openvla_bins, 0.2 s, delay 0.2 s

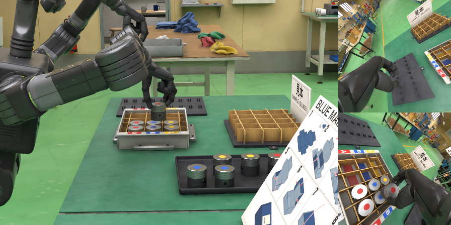R -33 -29 1552, 4 96 26, 83 -17 52, 40, tips 15 19 124, 24 74 125, 6 74 125, -10 42 56, -22 42 51. L -123 -258 1870, 1 97 25, -99 6 -16, 13, tips 15 -32 124, 23 -61 125, 6 -61 125, -10 -40 65, -21 -39 60. Base. Camera 486, -2 -97 -26

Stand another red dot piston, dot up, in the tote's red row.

111 125 154 128 116 125 68 128 128 128 128 128 128 128 128 128 128 128 128 128 128 128 128 128 128 128 128 128 36 128 128 128 128 128 128 128 128 128 128 128 128 128 128 128 128 128 128
